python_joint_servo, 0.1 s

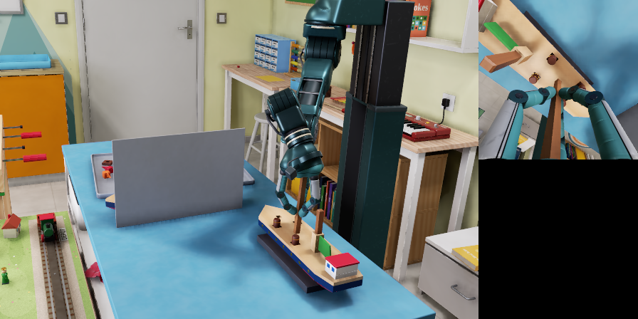R joints -60 53 72 32 -98 136, 312 523 121, 1 1 -100, 44 -90 -1, 8, tips 0 -14 151, 9 5 150, -12 7 151. Torso joints 571. Base. Camera 690 1544 624, -21 -92 -34, -98 21 3
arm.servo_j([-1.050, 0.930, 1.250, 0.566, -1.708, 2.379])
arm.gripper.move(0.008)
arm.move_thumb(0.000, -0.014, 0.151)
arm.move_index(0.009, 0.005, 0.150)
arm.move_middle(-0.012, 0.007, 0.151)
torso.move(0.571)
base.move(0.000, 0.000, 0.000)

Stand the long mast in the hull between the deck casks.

arm.servo_j([-1.050, 0.937, 1.247, 0.565, -1.718, 2.386])
arm.gripper.move(0.010)
arm.move_thumb(0.000, -0.015, 0.151)
arm.move_index(0.010, 0.006, 0.150)
arm.move_middle(-0.013, 0.007, 0.151)
